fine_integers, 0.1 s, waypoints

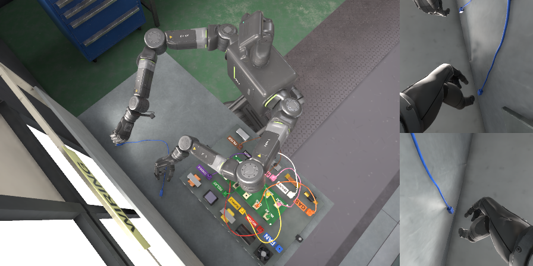R 738 -151 63, 69 -39 -61, 49 87 -1, 18, tips 15 23 124, 15 70 126, 6 44 74, -10 40 66, -21 39 60. L 637 152 61, 52 60 -62, -75 66 1, 20, tips 15 -22 124, 15 -70 126, 6 -44 74, -10 -40 66, -21 -39 59. Base. Camera 573 393 1169, -17 -29 -94, -85 53 -1
73813,-15114,6272,5638,21716,-2847,1828,1490,2346,12443,1517,6997,12579,575,4352,7438,-992,4040,6601,-2121,3890,5976,63682,15232,6099,-9399,20724,4650,1976,1513,-2241,12446,1532,-7046,12569,644,-4386,7427,-999,-4002,6634,-2102,-3912,5921,0,0,0

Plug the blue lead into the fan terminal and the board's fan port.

73834,-13120,4603,4855,21954,-2378,1456,1490,2446,12443,1517,6797,12579,675,4352,7438,-996,4045,6617,-2100,3951,5924,66771,18551,4493,-9264,20711,4568,1251,1513,-2941,12346,1532,-6346,12469,644,-4386,7227,-999,-4002,6434,-2143,-3925,5845,-19,13,5
